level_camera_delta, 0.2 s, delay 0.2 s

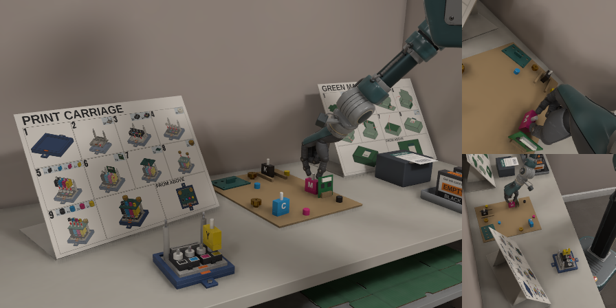R 227 384 1231, -1 100 1, -63 -1 78, 9, tips 15 30 124, 15 64 125, 6 44 74, -10 40 66, -21 39 59. Base. Camera 445, 0 26 97, 100 -1 0

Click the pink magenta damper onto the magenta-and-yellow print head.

R499504501500500500497t500503500i500498500m500500500r500500500l500500500 B500500500
